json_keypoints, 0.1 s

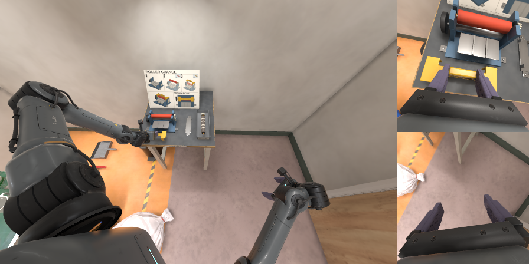R 553 -104 157, 6 32 -95, 100 -4 5, 94. L 293 620 80, 44 46 -77, 72 -69 0, 59. Base. Head 48 58. Camera 207 51 853, 36 40 -84, 74 -67 0
{"right": {"points": [546.4, -142.2, 270.5, 496.6, -101.6, 154.2, 610.4, -106.1, 159.8]}, "left": {"points": [239.5, 563.9, 172.2, 321.5, 592.3, 80.3, 264.2, 646.8, 80.1]}, "base": [0.0, 0.0, 0.000], "head": [0.833, 1.006]}

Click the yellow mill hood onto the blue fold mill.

{"right": {"points": [546.4, -141.9, 270.5, 496.6, -101.4, 154.2, 610.4, -105.8, 159.8]}, "left": {"points": [247.2, 569.1, 218.2, 325.4, 601.0, 126.3, 275.3, 648.7, 126.2]}, "base": [0.0, -0.1, 0.000], "head": [0.831, 1.006]}
